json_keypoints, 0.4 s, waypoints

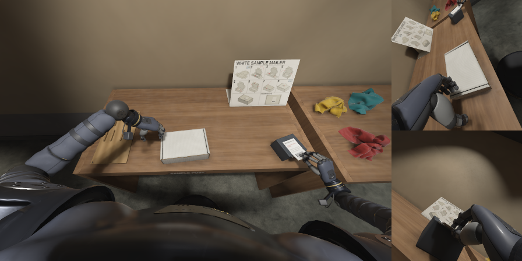R 443 -504 81, 77 41 -50, 44 24 87, 0, tips 15 44 124, 23 55 125, 4 56 125, -13 54 122, -28 53 110. L 406 268 155, -11 18 -98, -49 85 21, 62, tips 15 -8 124, 21 -85 125, 4 -86 125, -13 -86 122, -28 -88 109. Base. Head 8 57. Camera 119 10 721, 53 8 -84, 14 -99 0
{"right": {"points": [351.0, -552.8, 140.7, 438.5, -506.5, 72.1, 447.3, -501.8, 89.4], "thumb": [15.4, 44.2, 123.5], "index": [22.9, 54.8, 125.0], "middle": [4.4, 55.6, 124.7], "ring": [-13.0, 53.8, 122.4], "little": [-27.6, 52.8, 109.6]}, "left": {"points": [418.7, 246.9, 272.5, 386.1, 303.3, 163.7, 426.0, 233.6, 146.5], "thumb": [15.0, -8.4, 124.4], "index": [20.7, -85.1, 125.4], "middle": [4.2, -85.9, 125.1], "ring": [-12.6, -86.3, 121.9], "little": [-27.8, -88.1, 109.1]}, "base": [0.0, 0.0, 0.000], "head": [0.141, 1.001]}

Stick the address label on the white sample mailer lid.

{"right": {"points": [349.6, -553.8, 144.0, 436.0, -507.5, 74.0, 445.0, -502.8, 91.2], "thumb": [19.9, 75.0, 106.1], "index": [19.8, 37.0, 117.0], "middle": [4.9, 46.5, 120.4], "ring": [-12.0, 46.4, 119.0], "little": [-27.7, 53.6, 109.6]}, "left": {"points": [423.8, 248.0, 275.7, 392.1, 306.4, 167.6, 430.8, 235.6, 149.6], "thumb": [14.5, -7.7, 124.4], "index": [21.1, -85.9, 125.6], "middle": [4.2, -85.7, 125.1], "ring": [-12.6, -86.4, 121.9]}}
